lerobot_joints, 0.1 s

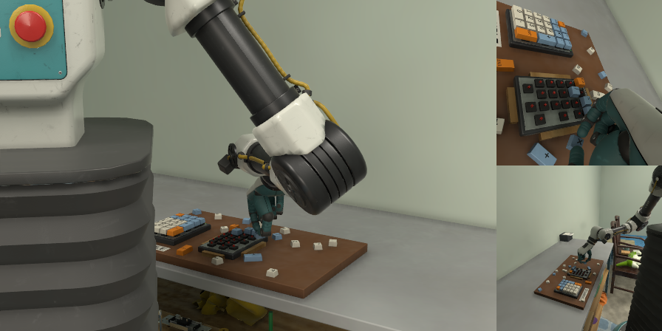R joints -21 35 111 29 -50 5, 352 -360 61, 0 -1 -100, 99 14 0, 4, tips 17 31 107, 18 58 108, 6 43 72, -10 41 64, -22 39 58. Torso joints 447. Base. Camera -856 -181 485, 97 -12 -22, -13 -99 -1
{"j1.pos": -20.9, "j2.pos": 35.1, "j3.pos": 111.3, "j4.pos": 28.7, "j5.pos": -50.3, "j6.pos": 5.5, "grip.pos": 5, "thumb_x.pos": 17.4, "thumb_y.pos": 31.4, "thumb_z.pos": 106.5, "index_x.pos": 18.4, "index_y.pos": 58.1, "index_z.pos": 107.6, "middle_x.pos": 6.2, "middle_y.pos": 43.5, "middle_z.pos": 71.8, "ring_x.pos": -9.6, "ring_y.pos": 40.6, "ring_z.pos": 64.2, "little_x.pos": -21.7, "little_y.pos": 39.3, "little_z.pos": 57.8, "t1.pos": 446.9, "forward.pos": 0.0, "left.pos": 0.0, "turn_left.pos": 0.0}

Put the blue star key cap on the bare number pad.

{"j1.pos": -9.9, "j2.pos": 35.7, "j3.pos": 104.0, "j4.pos": 49.3, "j5.pos": -57.5, "j6.pos": -24.3, "grip.pos": 3, "thumb_x.pos": 17.4, "thumb_y.pos": 31.9, "thumb_z.pos": 106.2, "index_x.pos": 18.6, "index_y.pos": 57.5, "index_z.pos": 107.6, "middle_x.pos": 6.1, "middle_y.pos": 43.5, "middle_z.pos": 71.7, "ring_x.pos": -9.6, "ring_y.pos": 40.7, "ring_z.pos": 64.2, "little_x.pos": -21.5, "little_y.pos": 39.3, "little_z.pos": 57.7, "t1.pos": 446.9, "forward.pos": 0.0, "left.pos": 0.0, "turn_left.pos": 0.0}
